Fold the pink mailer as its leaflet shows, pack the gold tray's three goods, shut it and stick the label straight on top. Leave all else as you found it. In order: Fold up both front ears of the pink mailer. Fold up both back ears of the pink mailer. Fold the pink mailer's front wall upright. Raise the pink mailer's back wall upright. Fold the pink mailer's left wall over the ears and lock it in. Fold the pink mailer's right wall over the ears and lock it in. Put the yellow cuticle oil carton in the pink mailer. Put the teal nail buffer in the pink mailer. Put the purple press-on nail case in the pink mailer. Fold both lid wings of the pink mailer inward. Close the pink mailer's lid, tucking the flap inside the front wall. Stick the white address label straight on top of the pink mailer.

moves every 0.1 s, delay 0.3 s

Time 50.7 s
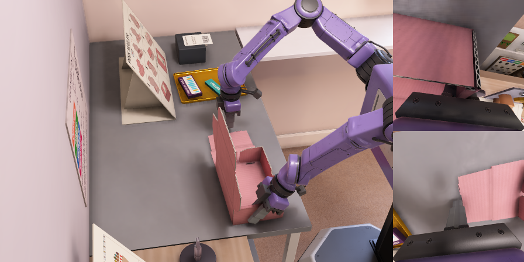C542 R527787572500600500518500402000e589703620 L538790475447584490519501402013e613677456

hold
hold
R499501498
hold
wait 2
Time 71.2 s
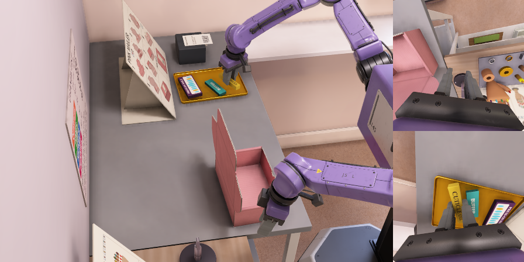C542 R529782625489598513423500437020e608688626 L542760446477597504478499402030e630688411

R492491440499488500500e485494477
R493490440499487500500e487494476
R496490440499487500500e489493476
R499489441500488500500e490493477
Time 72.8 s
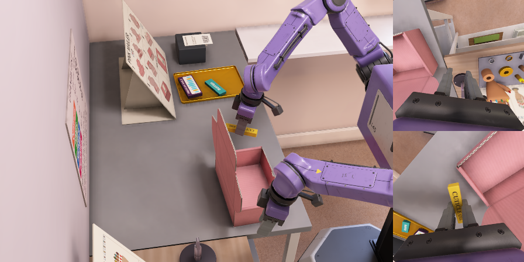C542 R535765538483598505473500404020e598677590 L542760446477597504478499402030e630688411

R504512445499472500500
R501516449499470500500
R500513465499478500500
hold
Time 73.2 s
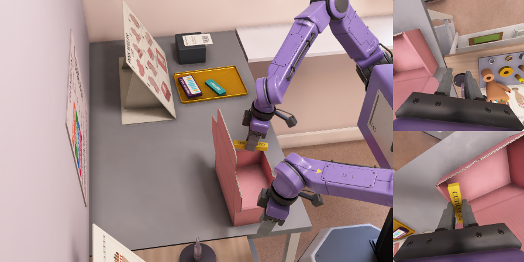C542 R540763518482598501497501400020e594679579 L542760446477597504478499402030e630688411

hold
hold
hold
R499500500
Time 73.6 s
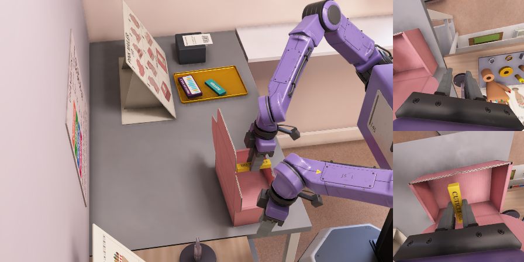C542 R540767506483598497521500402020e590683575 L542761446477597504478499402030e630688411

hold
hold
hold
R494519499e491511497
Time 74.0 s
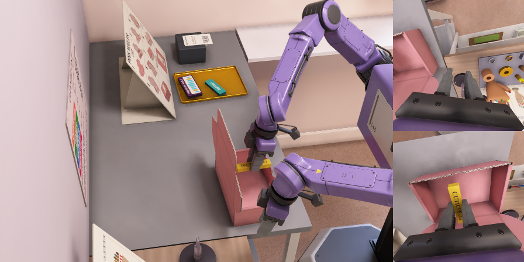C542 R540767506483598496521500402020e590683575 L542760446477597504478499402030e630688411

R489538498e484520492
R490551498
R494550499500499500500
R499541500
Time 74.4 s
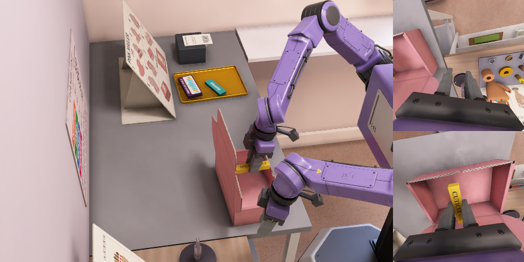C542 R539773506483598496520500402020e588687574 L542760446477597504478499402030e630688411

R501530501
R501516501
R500507500500500500511
hold
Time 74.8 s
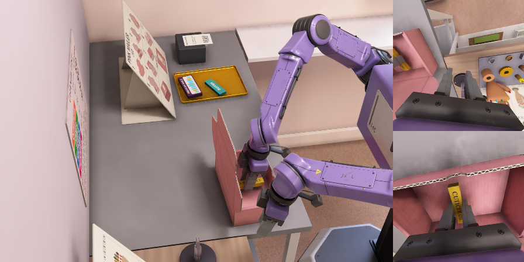C542 R537789506483599496521500402020e584693570 L542760446477597504478499402030e630688411

hold
hold
hold
hold
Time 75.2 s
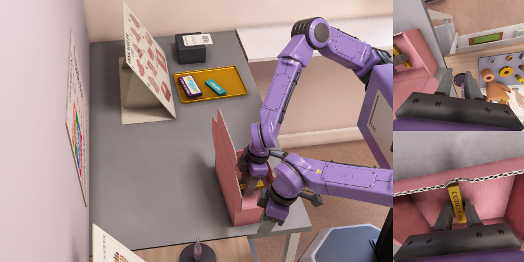C542 R537791505483599496521500402031e583694569 L542760446477597504478499402030e630688411

R502478501e505491508
R505457502e511481514
R509442502e517474517
R511444506500501500500e518475517
R504459522500505500500e516480524
R495476542500509500500e513485531
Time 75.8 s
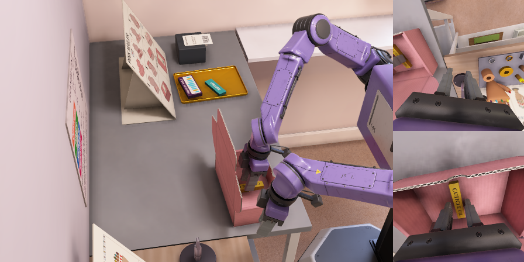C542 R538782506483598496521500402031e587688573 L542760446477597504478499402030e630688411

R490488556500512499500e511489536
R488491560500513499503e511491537
R489491560501514500500e512494536
R489492559501514500500
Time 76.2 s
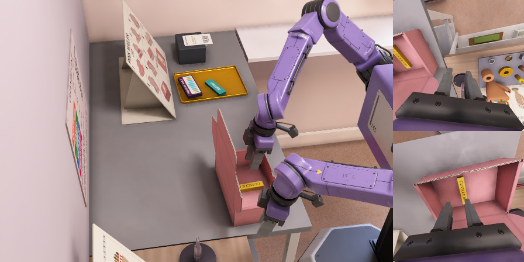C542 R539768516482598497514500401031e592682584 L542760446477597504478499402030e630688411

R489493559501514500500
R488493560501514500500
R488496560501515500500e512500528
R488498560500517500503e510503527
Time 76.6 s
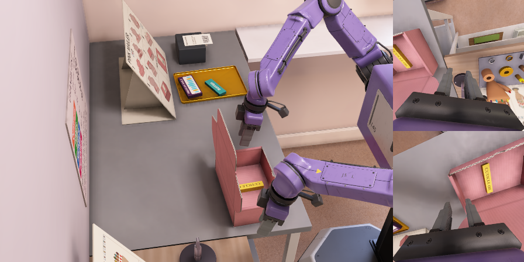C542 R534764538482598500497499400034e596680597 L542760446477597504478499402030e630688411

R488502559500518500500e509504524
R488504559500520500500e508504520
R489507559501520500500e506504517
R490508559501521500504e505505516
